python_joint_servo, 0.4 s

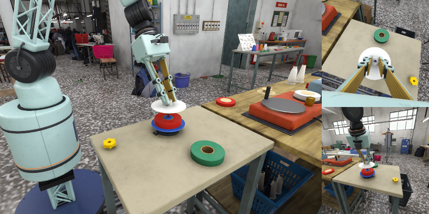R joints 34 18 138 -84 20 -56, 455 -428 145, 10 -47 -88, -98 -20 0, 26. Torso joints 23. Camera 71 -983 402, 49 77 -40, 85 -53 0
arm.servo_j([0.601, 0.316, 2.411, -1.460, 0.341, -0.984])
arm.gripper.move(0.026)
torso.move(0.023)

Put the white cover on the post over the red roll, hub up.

arm.servo_j([0.601, 0.334, 2.420, -1.538, 0.340, -0.901])
arm.gripper.move(0.015)
